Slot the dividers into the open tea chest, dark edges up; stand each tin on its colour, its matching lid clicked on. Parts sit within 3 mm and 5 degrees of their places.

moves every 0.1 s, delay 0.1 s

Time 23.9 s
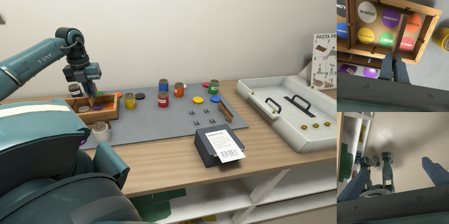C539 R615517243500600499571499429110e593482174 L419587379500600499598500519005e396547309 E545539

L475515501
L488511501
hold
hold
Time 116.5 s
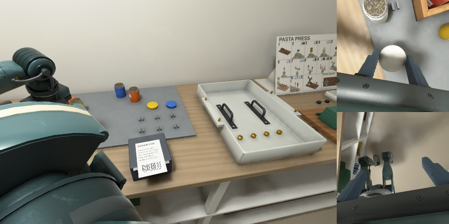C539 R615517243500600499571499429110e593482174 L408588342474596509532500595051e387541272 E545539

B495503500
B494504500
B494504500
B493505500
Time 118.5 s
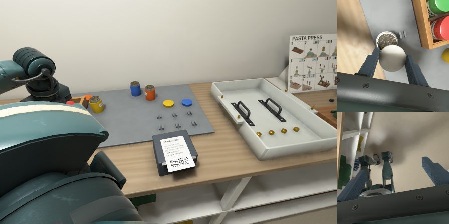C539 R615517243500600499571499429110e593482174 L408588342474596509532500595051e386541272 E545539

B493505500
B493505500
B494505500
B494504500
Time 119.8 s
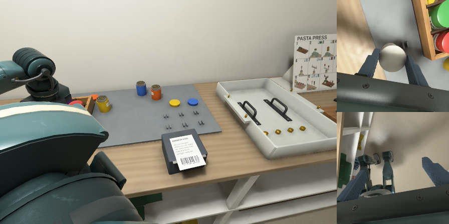C539 R615517243500600499571499429110e593482174 L408588342474596509532500595051e386541272 E545539

L503514499
L502516499500500501500
L501514499
L500512500
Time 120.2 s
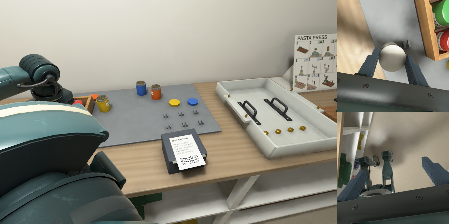C539 R615517243500600499571499429110e593482174 L409594342473596509532500595051e386541272 E545539

L500511500
L500507500
hold
hold
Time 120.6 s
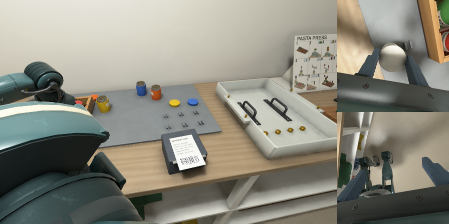C539 R615517243500600499571499429110e593482174 L409596342473596509532500595051e386541272 E545539

L500499500e500504500
L500494500
L499494500
hold
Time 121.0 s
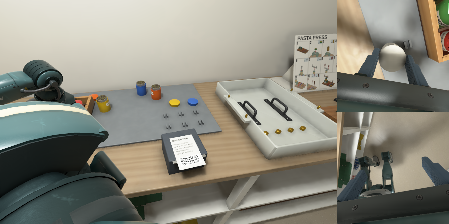C539 R615517243500600499571499429110e593482174 L409594342473596509532500595051e386542272 E545539

L500499500
hold
L500499500
L500496500
L500494500
L500499500
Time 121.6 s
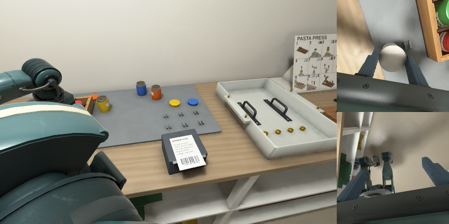C539 R615517243500600499571499429110e593482174 L409593342473596509532500595051e386542272 E545539

L500506500
L500511500
L500512500
L500512500
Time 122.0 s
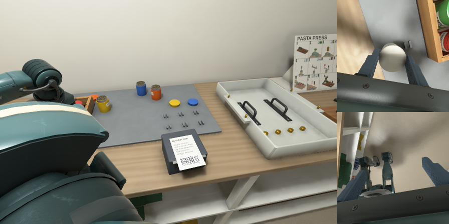C539 R615517243500600499571499429110e593482174 L409596342473596509532500595051e386542272 E545539

L500513500e500504500
L500514500e500505500
hold
hold
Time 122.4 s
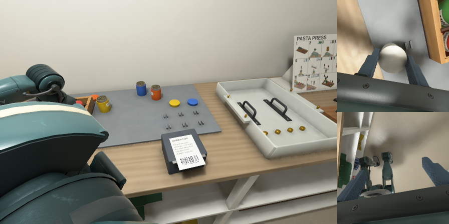C539 R615517243500600499571500429110e593482175 L409597342472596510532499595051e386542272 E545539

hold
L499505500
L499502500499500499510
L500501500499500500509
L500501500
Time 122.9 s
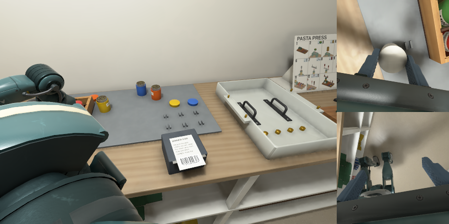C539 R615517243500600499571499429110e593482174 L409597342473596509532500595060e386542272 E545539

hold
L500498500
L500493500
L499487500
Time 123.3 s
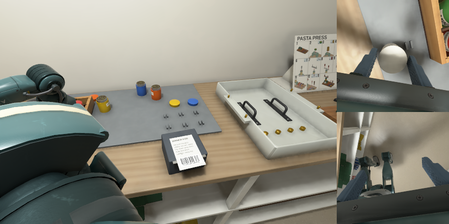C539 R615517243500600499571499429110e593482174 L409596342472596509532500595060e386542272 E545539

L498486500
L496489500
L497494500e500503498
hold
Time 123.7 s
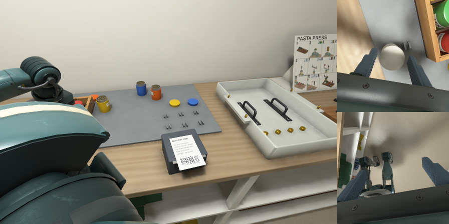C539 R615517243500600499571499429110e593482174 L408592342472596509532500595060e386541271 E545539

hold
L500500500500500500466
hold
hold
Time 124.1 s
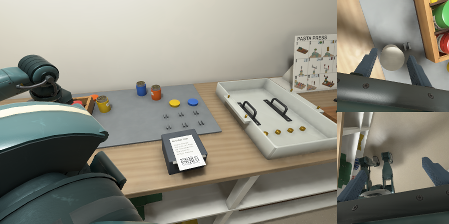C539 R615517243500600499571499429110e593482174 L408592342472596509532500595051e386542271 E545539

hold
hold
hold
L500502501
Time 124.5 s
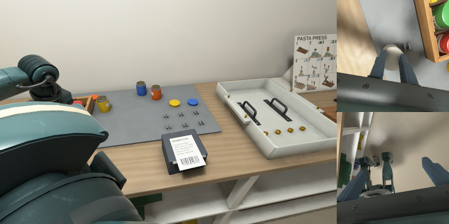C539 R615517243500600499571499429110e593482174 L408592342472596509532500595026e386542271 E545539

L500507501
L500512500
L500514500
L500517499
